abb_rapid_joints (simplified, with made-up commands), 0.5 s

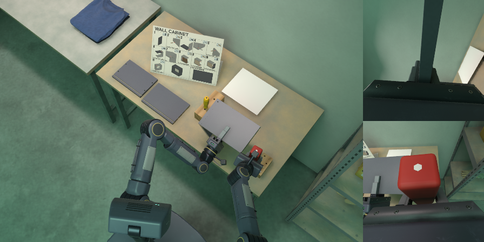R joints -12 21 18 107 99 -34 75, 562 -71 379, 77 9 -63, 11 -99 0, 42. L joints 20 68 31 107 -17 -89 49, 635 127 274, 97 1 26, 26 -8 -96, 16. Torso joints 572. Base. Camera -62 -261 1924, 32 32 -89, 65 -76 -4
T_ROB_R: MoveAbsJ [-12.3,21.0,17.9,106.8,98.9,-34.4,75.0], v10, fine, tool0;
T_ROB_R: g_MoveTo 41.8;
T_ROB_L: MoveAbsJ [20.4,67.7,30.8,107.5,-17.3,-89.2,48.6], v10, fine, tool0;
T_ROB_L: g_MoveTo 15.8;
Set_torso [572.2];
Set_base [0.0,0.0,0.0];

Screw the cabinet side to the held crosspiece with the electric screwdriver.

T_ROB_R: MoveAbsJ [-12.3,20.9,17.9,106.9,98.9,-34.4,75.0], v10, fine, tool0;
T_ROB_R: g_MoveTo 31.7;
T_ROB_L: MoveAbsJ [18.1,68.9,29.1,106.4,-16.9,-90.7,44.1], v30, fine, tool0;
T_ROB_L: g_MoveTo 0.1;
Set_base [0.1,0.0,0.0];
